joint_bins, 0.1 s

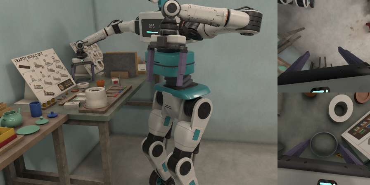R joints 93 95 -114 75 -84 69 -102, 297 -672 16, 1 0 -100, 99 -17 1, 128. L joints 137 83 -121 116 -87 93 -134, 405 421 233, 20 6 -98, -26 97 0, 128. Torso joints 364. Base. Camera 1024 1227 496, -51 -81 -29, -84 55 -6

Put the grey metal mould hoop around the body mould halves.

128 128 128 128 128 128 128 175 128 128 128 128 128 128 128 255 128 128 128 128
